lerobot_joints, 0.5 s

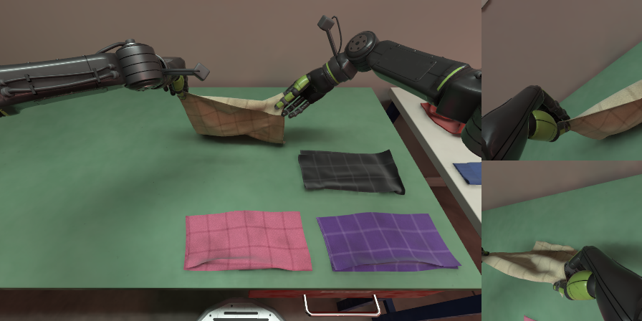R joints 90 30 -101 54 137 -63 40, 601 -99 1006, -45 78 -43, 76 8 -65, 0, tips 15 41 125, 21 52 126, 4 49 127, -13 47 122, -28 49 109. L joints 97 40 -101 98 44 -58 73, 626 157 1027, 27 -1 -96, -96 3 -27, 0, tips 15 -39 125, 21 -51 126, 4 -49 126, -13 -47 122, -28 -49 109. Torso joints 440. Base. Head 0 52. Camera 101 1 1402, 62 0 -79, 0 -100 0
{"right_j1.pos": 90.0, "right_j2.pos": 30.3, "right_j3.pos": -101.0, "right_j4.pos": 53.6, "right_j5.pos": 137.3, "right_j6.pos": -62.8, "right_j7.pos": 39.9, "right_grip.pos": 0, "right_thumb_x.pos": 15.3, "right_thumb_y.pos": 40.7, "right_thumb_z.pos": 125.3, "right_index_x.pos": 21.3, "right_index_y.pos": 51.7, "right_index_z.pos": 126.1, "right_middle_x.pos": 3.6, "right_middle_y.pos": 49.4, "right_middle_z.pos": 126.8, "right_ring_x.pos": -12.5, "right_ring_y.pos": 47.3, "right_ring_z.pos": 121.9, "right_little_x.pos": -28.0, "right_little_y.pos": 49.0, "right_little_z.pos": 109.5, "left_j1.pos": 96.9, "left_j2.pos": 40.2, "left_j3.pos": -101.3, "left_j4.pos": 98.0, "left_j5.pos": 43.7, "left_j6.pos": -57.9, "left_j7.pos": 73.4, "left_grip.pos": 0, "left_thumb_x.pos": 15.1, "left_thumb_y.pos": -39.1, "left_thumb_z.pos": 125.0, "left_index_x.pos": 21.1, "left_index_y.pos": -50.8, "left_index_z.pos": 125.7, "left_middle_x.pos": 3.8, "left_middle_y.pos": -49.3, "left_middle_z.pos": 125.9, "left_ring_x.pos": -12.8, "left_ring_y.pos": -47.1, "left_ring_z.pos": 122.0, "left_little_x.pos": -28.0, "left_little_y.pos": -49.4, "left_little_z.pos": 109.5, "t1.pos": 440.1, "forward.pos": 0.0, "left.pos": 0.0, "turn_left.pos": 0.0, "pan.pos": 0.2, "tilt.pos": 51.6}

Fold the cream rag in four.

{"right_j1.pos": 87.6, "right_j2.pos": 32.0, "right_j3.pos": -103.0, "right_j4.pos": 58.4, "right_j5.pos": 137.1, "right_j6.pos": -63.7, "right_j7.pos": 36.5, "right_grip.pos": 0, "right_thumb_x.pos": 16.9, "right_thumb_y.pos": 62.0, "right_thumb_z.pos": 117.0, "right_index_x.pos": 20.2, "right_index_y.pos": 40.0, "right_index_z.pos": 121.1, "right_middle_x.pos": 4.6, "right_middle_y.pos": 41.7, "right_middle_z.pos": 122.9, "right_ring_x.pos": -12.5, "right_ring_y.pos": 48.1, "right_ring_z.pos": 121.9, "right_little_x.pos": -27.8, "right_little_y.pos": 49.8, "right_little_z.pos": 109.5, "left_j1.pos": 91.2, "left_j2.pos": 43.6, "left_j3.pos": -103.3, "left_j4.pos": 109.6, "left_j5.pos": 30.7, "left_j6.pos": -64.3, "left_j7.pos": 85.9, "left_grip.pos": 0, "left_thumb_x.pos": 16.7, "left_thumb_y.pos": -58.3, "left_thumb_z.pos": 118.0, "left_index_x.pos": 19.8, "left_index_y.pos": -39.1, "left_index_z.pos": 121.1, "left_middle_x.pos": 4.5, "left_middle_y.pos": -44.3, "left_middle_z.pos": 123.5, "left_ring_x.pos": -12.8, "left_ring_y.pos": -48.0, "left_ring_z.pos": 122.0, "left_little_x.pos": -27.9, "left_little_y.pos": -49.9, "left_little_z.pos": 109.4, "t1.pos": 442.9, "forward.pos": 0.1, "left.pos": 0.0, "turn_left.pos": 0.0, "pan.pos": 0.2, "tilt.pos": 51.6}
